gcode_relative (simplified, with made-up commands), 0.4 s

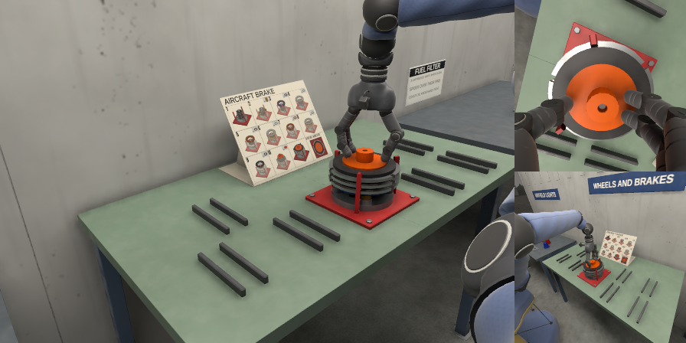R 334 -683 140, 2 -1 -100, 98 -20 2, 68, tips 0 -49 177, 15 42 178, -15 41 178. Base. Camera 244 291 513, 34 -85 -41, -94 -35 -4

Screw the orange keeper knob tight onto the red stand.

G91 G1 X0.7 Y0.1 Z-0.1 A0.2 B0.7 C0.0 S62.2
M100 (thumb) 0.0 3.2 -0.2
M100 (base) -0.1 0.0 0.0
